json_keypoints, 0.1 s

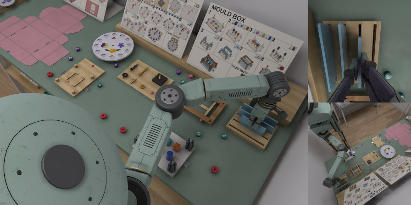R 845 21 73, 0 0 -100, -97 -25 0, 4. Base. Camera 188 -180 987, 35 47 -81, 80 -60 0
{"arm": {"points": [844.7, 20.8, 193.3, 856.3, 23.7, 73.3, 833.2, 17.8, 73.3]}, "base": [0.0, 0.0, 0.000]}

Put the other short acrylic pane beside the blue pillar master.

{"arm": {"points": [844.6, 20.9, 224.4, 854.3, 23.3, 104.4, 834.9, 18.4, 104.4]}, "base": [0.0, 0.1, 0.000]}
